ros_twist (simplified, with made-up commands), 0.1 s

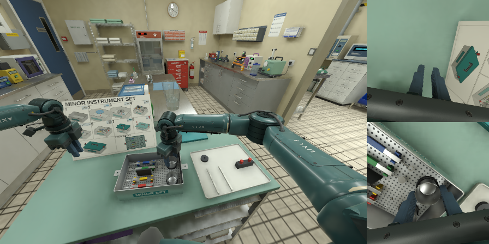R 484 -46 65, 1 0 -100, 69 -72 1, 46. L 562 337 123, 1 0 -100, 99 -11 1, 16. Base. Camera 116 -19 517, 81 -18 -56, -22 -98 0

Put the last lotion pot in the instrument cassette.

right_twist: {linear: {x: -0.002, y: 0.001, z: -0.007}, angular: {x: 0.00, y: 0.00, z: 0.00}}
right_gripper: {position: 0.044}
left_twist: {linear: {x: 0.000, y: 0.000, z: 0.000}, angular: {x: 0.00, y: 0.00, z: 0.00}}
left_gripper: {position: 0.016}
cmd_vel: {linear: {x: 0.000, y: 0.000}, angular: {z: 0.00}}
